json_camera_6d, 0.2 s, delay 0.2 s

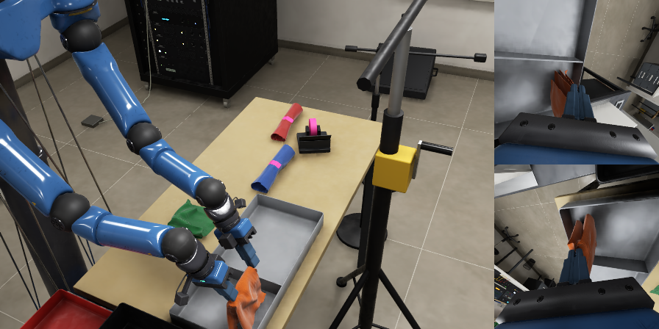R -40 321 1257, 50 64 58, -79 7 61, 2. L 14 256 1343, 47 83 30, 73 -18 -65, 2. Base. Camera 1165, -6 -80 -60
{"right": {"position": [-0.040, 0.321, 1.257], "rotation": [-0.349, 0.764, -0.543, -0.793, 0.068, 0.606], "gripper": 0.002}, "left": {"position": [0.014, 0.256, 1.343], "rotation": [0.486, -0.530, 0.695, 0.735, -0.183, -0.653], "gripper": 0.002}, "base": [0.000, 0.000, 0.000]}

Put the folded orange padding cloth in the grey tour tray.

{"right": {"position": [-0.049, 0.328, 1.270], "rotation": [-0.346, 0.759, -0.552, -0.785, 0.088, 0.613], "gripper": 0.000}, "left": {"position": [0.005, 0.264, 1.356], "rotation": [0.487, -0.528, 0.696, 0.725, -0.200, -0.659], "gripper": 0.000}, "base": [0.000, 0.000, 0.000]}
